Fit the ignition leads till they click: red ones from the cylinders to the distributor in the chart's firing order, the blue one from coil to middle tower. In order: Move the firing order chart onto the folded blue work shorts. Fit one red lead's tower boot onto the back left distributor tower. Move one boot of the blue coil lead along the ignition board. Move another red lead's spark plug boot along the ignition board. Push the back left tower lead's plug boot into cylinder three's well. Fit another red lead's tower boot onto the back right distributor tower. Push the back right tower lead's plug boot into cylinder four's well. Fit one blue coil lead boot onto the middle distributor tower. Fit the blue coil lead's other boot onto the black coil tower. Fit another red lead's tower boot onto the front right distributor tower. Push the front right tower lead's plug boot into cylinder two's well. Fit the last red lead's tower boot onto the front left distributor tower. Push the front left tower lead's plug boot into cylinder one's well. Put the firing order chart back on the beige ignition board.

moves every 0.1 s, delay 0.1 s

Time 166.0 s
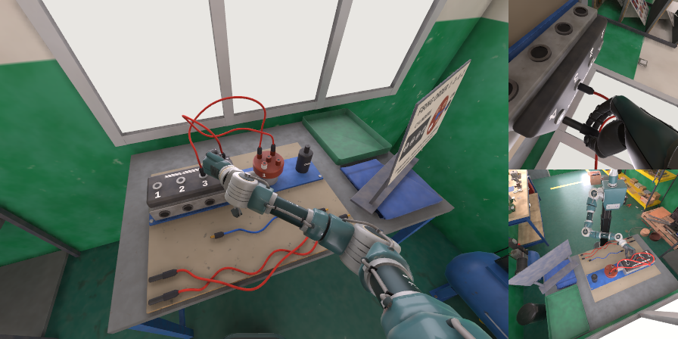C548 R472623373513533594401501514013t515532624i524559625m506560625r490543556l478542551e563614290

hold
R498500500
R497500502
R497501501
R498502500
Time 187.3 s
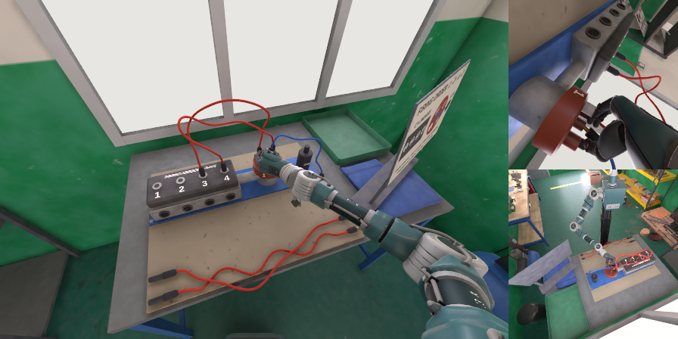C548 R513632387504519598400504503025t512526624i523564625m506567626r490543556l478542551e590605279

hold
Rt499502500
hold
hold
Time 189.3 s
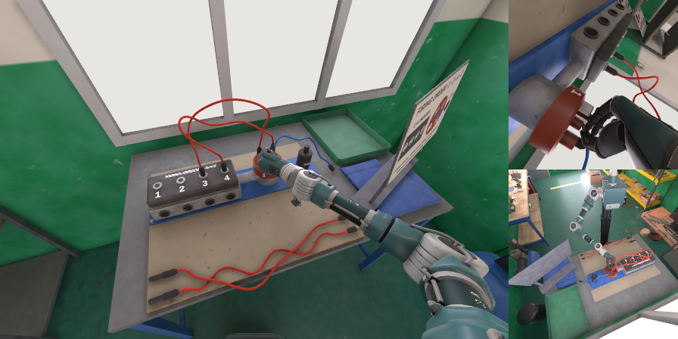C548 R514632387504518598400504503002t513533623i523551624m506550624r490540561l479539555e590607279

Rt503507499i500497500m500498500
Rt503509498i500497499m500497499
Rt504510498i500497499m500497499
Rt504511497i500497498
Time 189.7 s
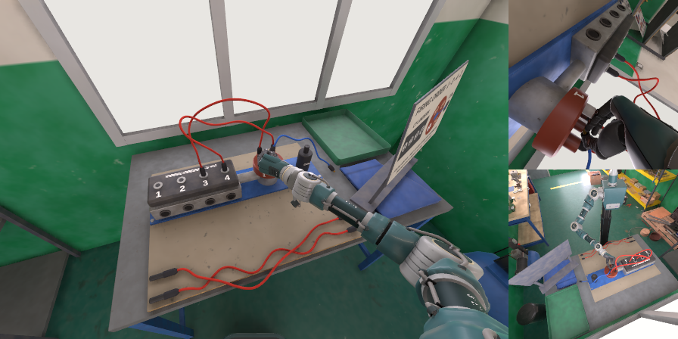C547 R513632387503518598400503503002t512532623i523549625m506549624r490541561l479540555e589608280

Rt504512497i499496498m500498499
R502509502t504513496i499495498m500498499
R502504502t504514496r500501499l500501499
R501501502t504515495i499494497m500497498
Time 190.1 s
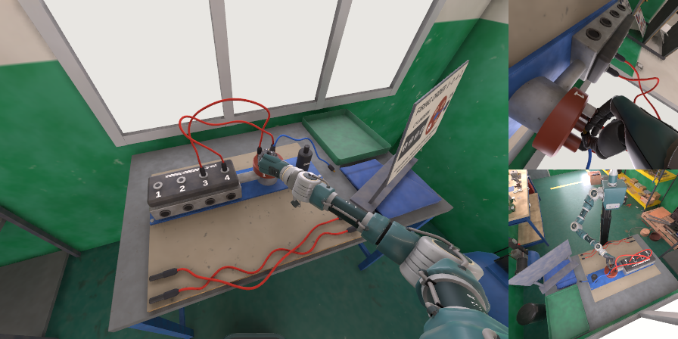C547 R513632387504518598400504503001t512533623i523550624m506548623r490541561l479540555e589607280

R500498502
Rt504515495i498492497m500497498r500500499
R499501501
R499503501l500500499
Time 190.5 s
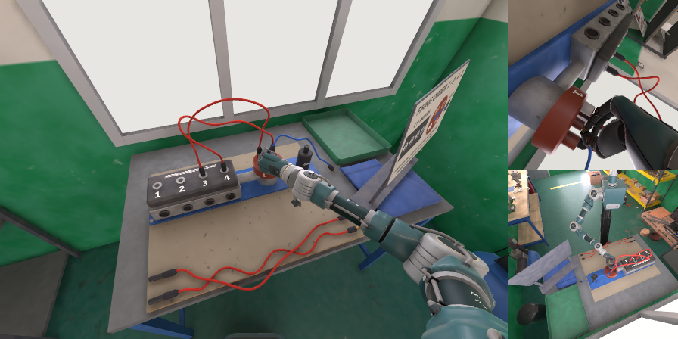C548 R513631387504519598400504503000t513536622i523551625m506546622r490542560l479541554e590605280

Rt503508498i499495498m499500500
Rt503502500i500498499m500503502l500499500
Rt503501500r500500502l501499502
hold
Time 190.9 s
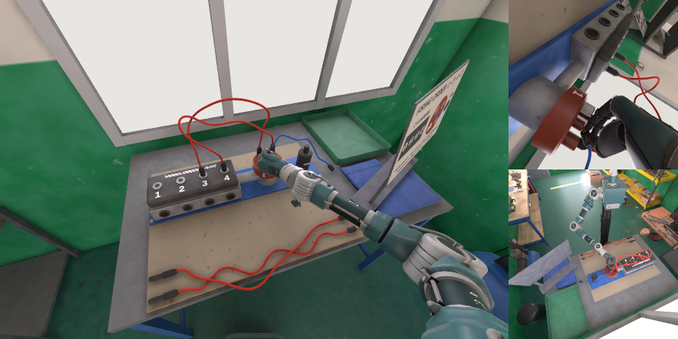C548 R513631387504519598400504503000t513535623i523550625m506547623r490541559l478541553e590606280

Rt499495500i499500500r500500499l501500500
Rt497481501i500501500m500499500r500500499
Rt497476501i501500500
R501501501t498476500i501501500
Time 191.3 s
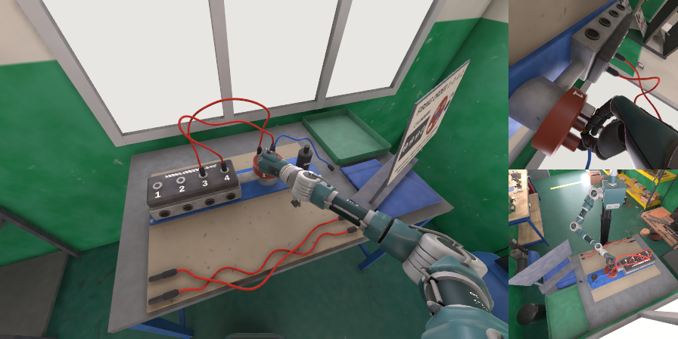C548 R513632387504519598400504503005t512529623i522549624m506549624r490541560l479540554e590606280

Rt498486499
Rt499496500
Rt500503500
hold
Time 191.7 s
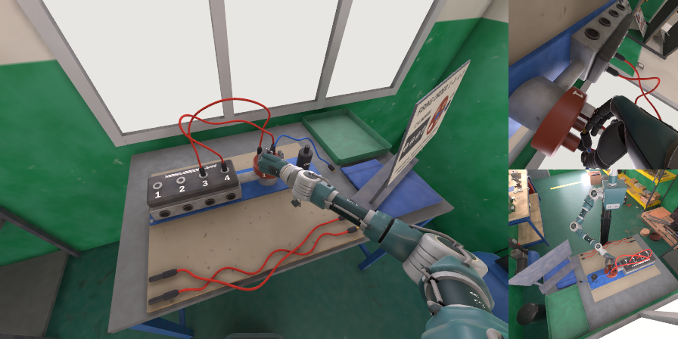C548 R513631387504519598400504503027t509506623i523549624m506548624r491541560l479540554e590606280

hold
Rt500501500
hold
hold
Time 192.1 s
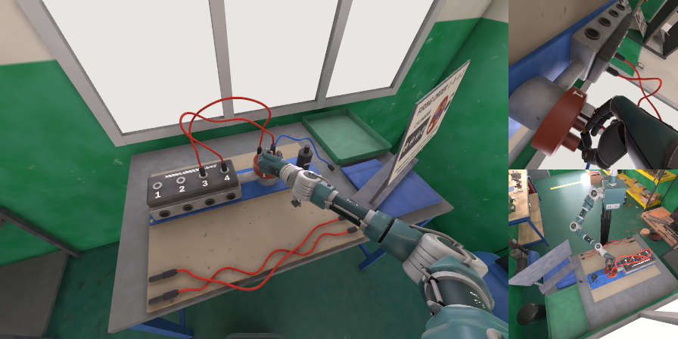C548 R513631387504519598400504503023t510510624i523550624m506548624r491541560l479540554e590606279

hold
Rt501500501
Rt500492501
Rt499492500
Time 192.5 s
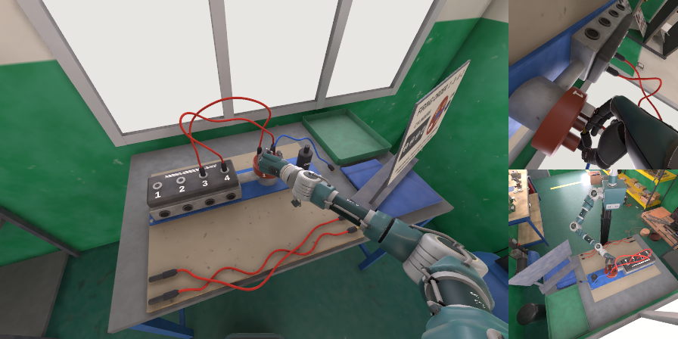C548 R513631387504519598400504503023t510510624i523550624m506548624r491541560l479540554e590606279

Rt499493500
hold
hold
Ri500501501
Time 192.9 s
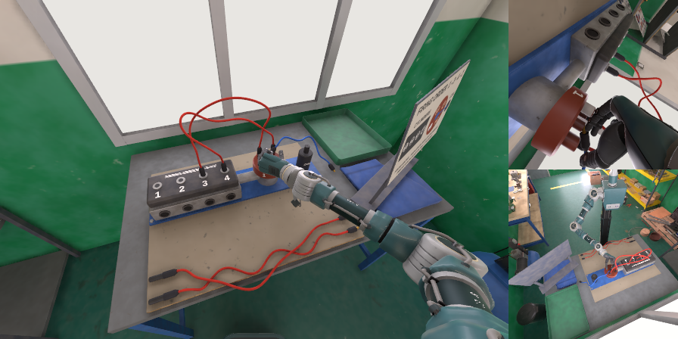C548 R513631387504519598400504503032t509502624i523549624m506548624r491541560l479540554e590606280

hold
hold
R501502500500499500500
R501502500500496500500
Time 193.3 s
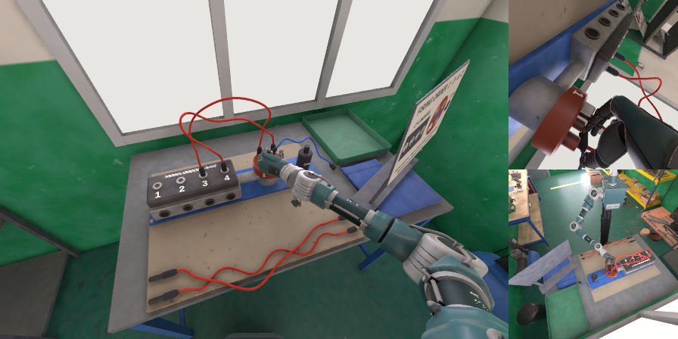C548 R513631387504519598400504503032t509501624i522548624m506548624r491541560l479540554e590606280

R501502500500494500500
R502502501499492499500
R502502501499490499500
R503502501500488499500
